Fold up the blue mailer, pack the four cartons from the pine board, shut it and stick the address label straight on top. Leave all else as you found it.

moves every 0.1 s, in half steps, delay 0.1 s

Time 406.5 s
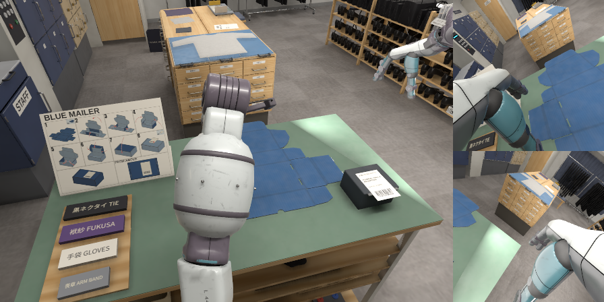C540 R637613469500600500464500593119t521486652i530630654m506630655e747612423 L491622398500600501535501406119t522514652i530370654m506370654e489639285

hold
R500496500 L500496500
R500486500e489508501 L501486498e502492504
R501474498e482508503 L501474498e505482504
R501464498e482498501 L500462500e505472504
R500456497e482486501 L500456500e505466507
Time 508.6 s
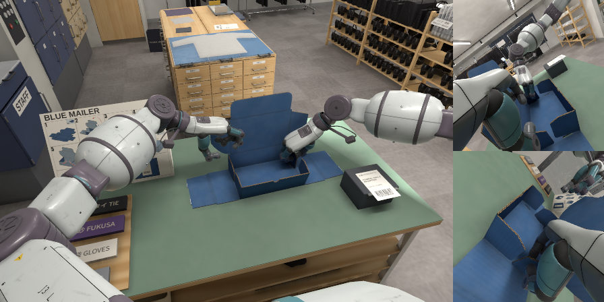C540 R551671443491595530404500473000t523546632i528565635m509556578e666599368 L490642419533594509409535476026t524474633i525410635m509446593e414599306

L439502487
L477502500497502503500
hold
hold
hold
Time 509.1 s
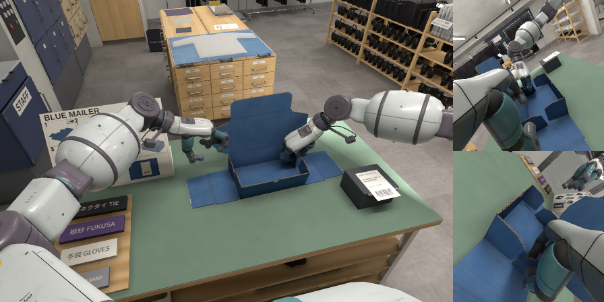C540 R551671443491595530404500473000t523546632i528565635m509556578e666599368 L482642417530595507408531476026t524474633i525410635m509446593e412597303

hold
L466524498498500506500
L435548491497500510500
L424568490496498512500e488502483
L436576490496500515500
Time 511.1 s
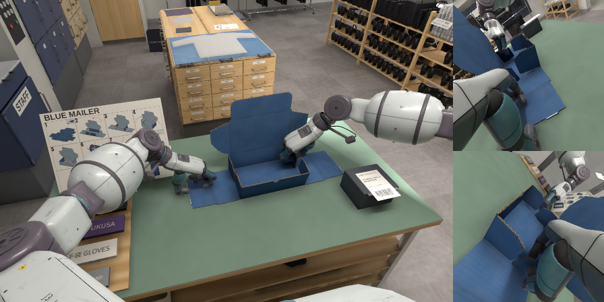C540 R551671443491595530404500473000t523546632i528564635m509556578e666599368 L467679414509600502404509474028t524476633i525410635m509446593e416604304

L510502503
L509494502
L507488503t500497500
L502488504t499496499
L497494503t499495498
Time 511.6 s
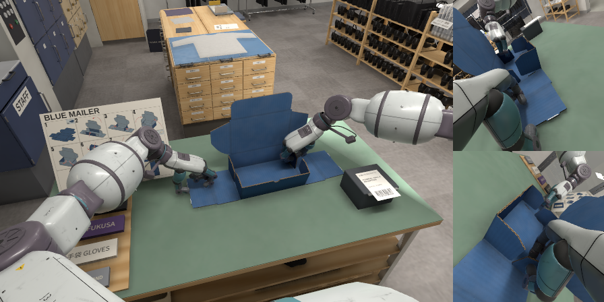C540 R552671443491595530404500473000t523546632i528564635m509556578e666599368 L468677414510600502404510474029t525477635i525410635m509446593e415604304

L493500502e496492499
L492502501500500497500t499499500i499497502
L489504501503500487500t498502504i499494506
L487504500506500474500t498504504i499495505
L489502501508500468500t498504503
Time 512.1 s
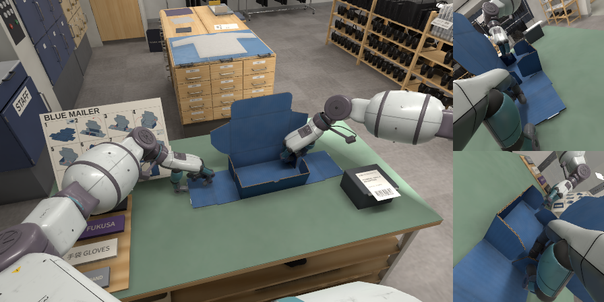C540 R552671443491595530404500473000t523546632i528564635m509556578e666599368 L466676414516599504405516475030t523475636i524405639m509446593e414604303

L493500502508500468500t499503502
L497504503507500472500
L502510504505500478500
L511510506t500501501
L518512507e506504505
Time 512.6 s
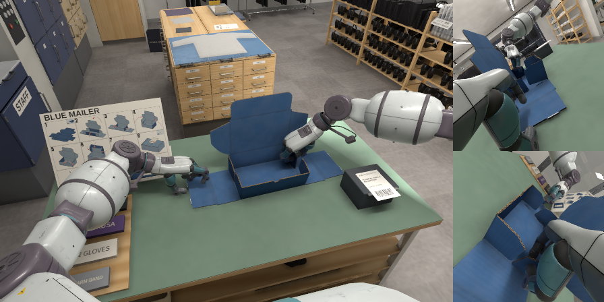C540 R551671443491595530404500473000t523546632i528564635m509556578e666599368 L466675414539592510411540476033t521478638i523404641m509446593e416612299

L519512508t501502501e505500507
L517512508t503503501
L512512504500500497500
Lt503501501
hold
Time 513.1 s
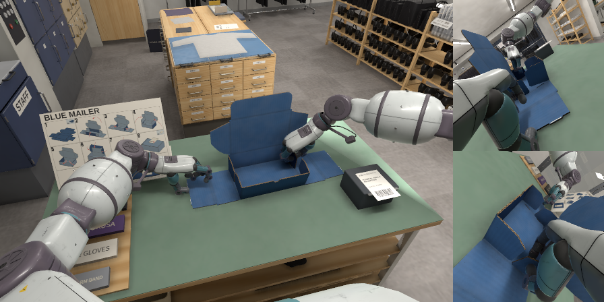C540 R551671443491595530404500473000t523546632i528564635m509556578e666599368 L468674414538592510411540477036t522481639i523404641m509446593e416612300

Lt503500501
L507512503t503500501
L507508503
L506502505t504499500
L506494505
L508488506
L509480505t500498499
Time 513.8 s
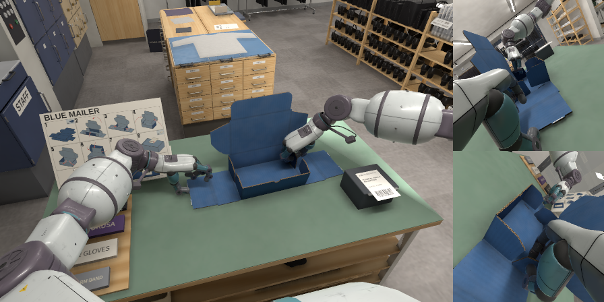C540 R552671443491595530404500473000t523546632i528564635m509556578e666599368 L468673415539592510411540477037t526482640i523404641m509446593e416612300

L512480504t499497499
L513480506t498497499
L515482507t498496499
L512490507t498496499
Lt498496499
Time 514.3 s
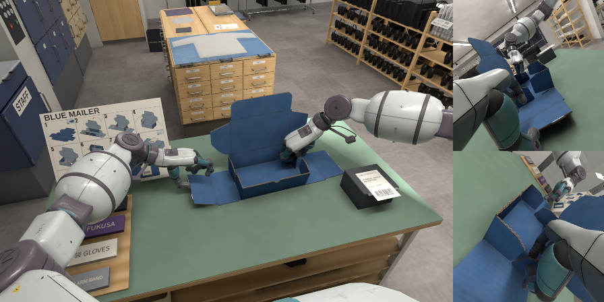C540 R552671443491595530404500473000t523546632i528564635m509556578e666599368 L470667415539592510411540477036t525481640i523404641m509446593e415610299

Lt498496499
Lt498496498
L508502506t498496498
L512494507501500493500t497496499
L517484511503500487500e502502501
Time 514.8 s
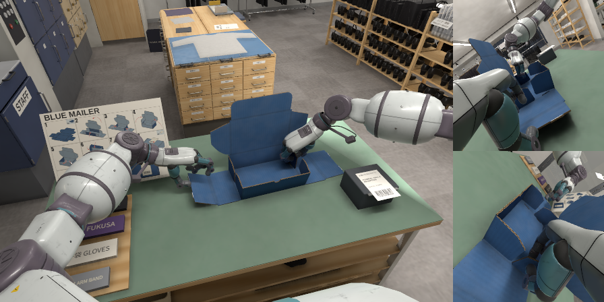C540 R552671443491595530404500473000t523546632i528564635m509556578e666599368 L470666415539591510412541476034t524479639i523404641m509446593e415609299

L521480512504500485500
L526480513504500485500
L528482513503500484500
L528486513503500484500
L530490511503500484500
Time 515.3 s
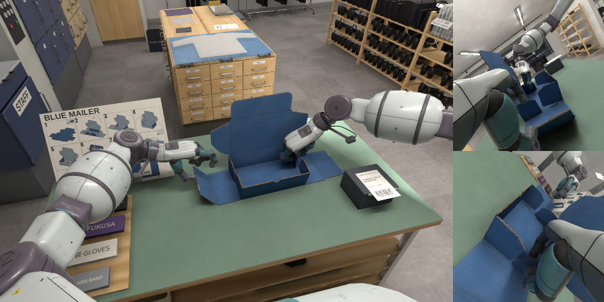C540 R552671443491595530404500473000t523546632i528564635m509556578e666599368 L475659416550586513417552477033t523478638i523404641m509446593e415610299

L527492511504500485500t498499501
L518498509503500490500t499500501
Lt500501501
hold
hold
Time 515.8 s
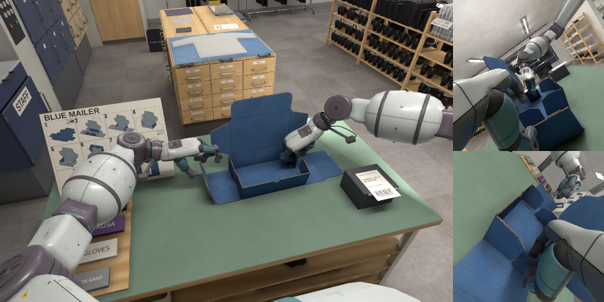C540 R552671443491595530404500473000t523546632i528564635m509556578e666599368 L479656417556581515422558478033t521478639i523404641m509446593e417614299

L512486507t501501501
L522466510497502503500
L534458512498502506500e493472512
L542462511498500509500t501500500
L547468512498498509500
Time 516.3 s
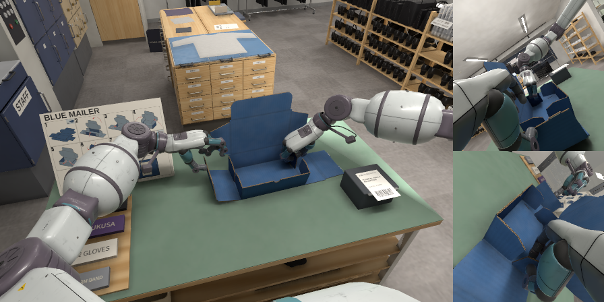C540 R552671443491595530404500473000t523546632i528564635m509556578e666599368 L484649419554583514420556479035t522480640i523404641m509446593e416611301

L548472513498500509500t502499499
L548482513497500507500
L550490515497500507500e507482523
L553500514497500507500
L559504517498500506500
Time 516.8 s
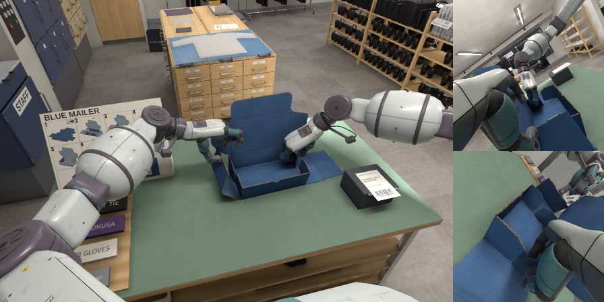C540 R552671443491595530404500473000t523546632i528564635m509556578e666599368 L497643421547587512416549477035t524480639i523404641m509446593e417606306

L563510518499500504500
L563510520500500503500e525500530
L558518521e525502530
L552522519
L531522512
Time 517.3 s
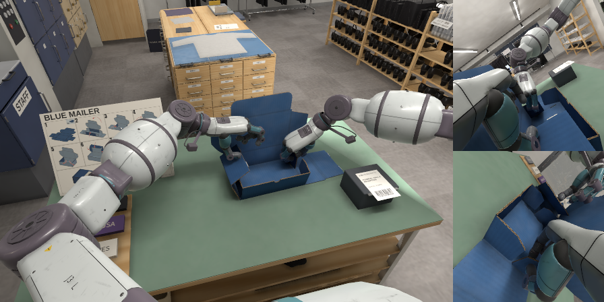C540 R552671443491595530404500473000t523546632i528564635m509556578e666599368 L513645425544589511414546477034t524479639i523404641m509446593e422605313

L505506507499498502500
L460490496498498506500
L427478485497500510500t499501500
L423478484498500509500e465466474
L439488487497500507500t499501501
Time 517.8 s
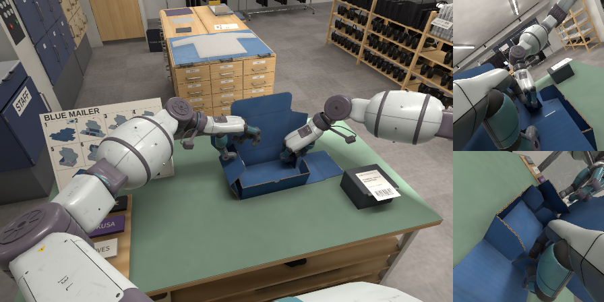C540 R552671443491595530404500473000t523546632i528564635m509556578e666599368 L506643423539591511412541476034t523479639i523404641m509446593e421603312

L446496490497502507500
L444494490497502507500
L424494485497500510500
L413496481496500512500e471472469
L439500487e481478479
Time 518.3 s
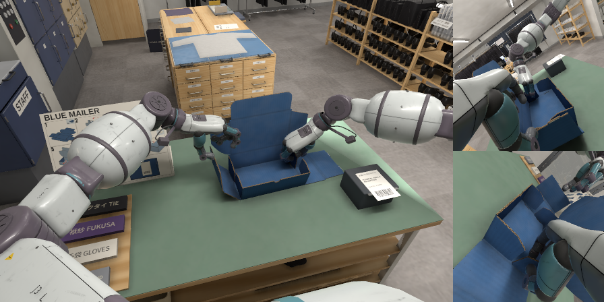C540 R552671443491595530404500473000t523546632i528564635m509556578e666599368 L489641418532594509409533475035t523480640i523404641m509446593e414597306

L476502498
L499506504
hold
hold
hold
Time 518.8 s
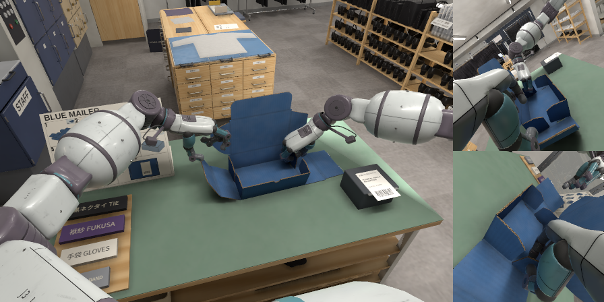C540 R552671443491595530404500473000t523546632i528564635m509556578e666599368 L483641417530595508408531475035t523480640i523404641m509446593e412595303

Lt501500501i500499502m500500501
Lt501506507i500491509m499499514
Lt501518512i502479513m498487538
Lt498527511i504472510m497452556
Lt496525505i506477503m498428545
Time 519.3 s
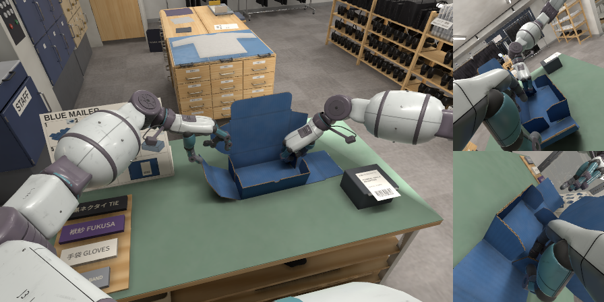C540 R552671443491595530404500473000t523546632i528564635m509556578e666599368 L483641417530595508408531475058t524492650i524387653m507441620e412595304

Lt500516501m499438522
Lt500507499
Li501499500m500489499
hold
hold
